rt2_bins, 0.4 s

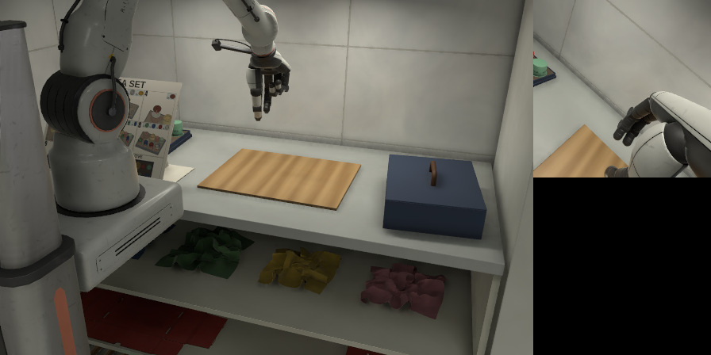R 691 -55 171, 4 2 -100, 97 23 4, 46, tips 22 30 176, 33 96 178, 9 98 178, -14 57 93, -30 56 84. Base. Camera -620 -633 580, 84 36 -40, 39 -92 0

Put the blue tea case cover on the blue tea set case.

0 119 73 128 128 127 71 177 128 130 129 128 130 129 128 130 129 127 127 130 128 127 130 128 128 128
